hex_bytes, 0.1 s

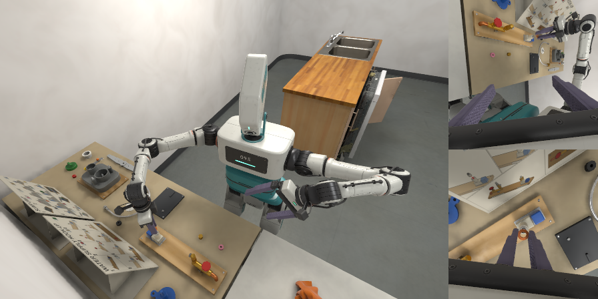R -357 910 537, 0 100 0, -30 -1 96, 23. L 96 717 509, -72 63 30, -58 -78 23, 128. Base. Camera 1033, -3 65 76, 100 5 0

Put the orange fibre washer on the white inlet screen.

7FF7FF81A800800800FF7800800800800800800000800800800
